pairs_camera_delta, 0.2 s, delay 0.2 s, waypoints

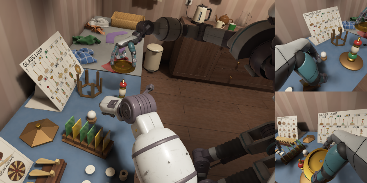R -80 -155 1006, -5 100 -7, -99 -6 -15, 69, tips 22 -2 154, 21 118 155, 9 56 79. L -88 98 768, 3 48 88, 91 34 -22, 27, tips 22 -25 153, 22 -91 155, 9 -55 92. Base. Camera 1481, 14 -78 -61

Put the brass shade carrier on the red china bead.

R: position x=+3 y=+5 z=-7 rotation rx=-0.2 ry=-0.3 rz=-0.3 grip=-16 thumb thumb_x=+2 thumb_y=+33 thumb_z=+0 index index_x=+2 index_y=-33 index_z=+0 middle middle_x=+0 middle_y=-1 middle_z=+1 | L: position x=+0 y=+0 z=+0 rotation rx=-0.2 ry=-0.1 rz=-0.3 grip=+1 thumb thumb_x=+0 thumb_y=+0 thumb_z=+0 index index_x=+0 index_y=-1 index_z=+0 middle middle_x=+0 middle_y=+0 middle_z=+0 | base forward=+0 left=-1 turn_left=+0.0
